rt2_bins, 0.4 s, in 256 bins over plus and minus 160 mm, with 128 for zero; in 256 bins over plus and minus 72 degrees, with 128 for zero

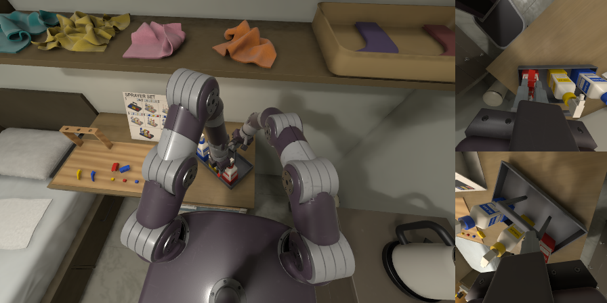R 538 33 161, -2 40 -92, 12 -91 -40, 0. L 376 84 204, 0 1 -100, 76 65 1, 15. Base. Camera 8 8 919, 55 6 -83, 11 -99 0

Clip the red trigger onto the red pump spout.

0 128 128 128 128 128 128 254 135 125 128 128 128 128 255 128 128 128
